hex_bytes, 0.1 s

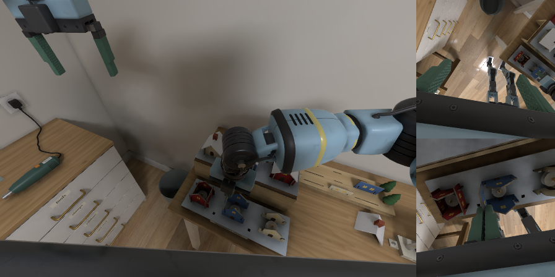R 62 476 229, -1 100 0, 91 1 -42, 2. L -266 154 355, 0 100 1, 100 0 -5, 110. Base. Camera 1415, 0 72 69, 100 0 0

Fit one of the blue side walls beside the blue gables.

7FD808814800800800FFF800800800800800800000800800800
